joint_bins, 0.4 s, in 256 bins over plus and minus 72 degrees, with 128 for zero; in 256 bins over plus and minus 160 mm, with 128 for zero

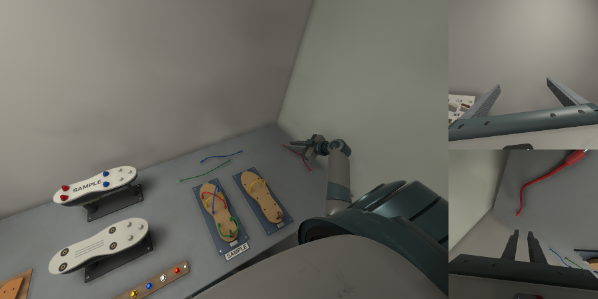R joints 0 25 46 86 58 -71 99, 529 -656 906, 78 9 -61, -38 85 -36, 24. L joints -28 42 67 144 -107 52 22, 430 510 1355, 99 -9 -7, -7 -96 28, 128. Torso joints 880. Base. Head -27 49. Camera 122 -35 1602, 59 -30 -75, -45 -89 0

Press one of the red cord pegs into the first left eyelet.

141 129 133 102 131 133 137 49 128 128 128 128 128 128 128 255 128 128 128 128 128 128
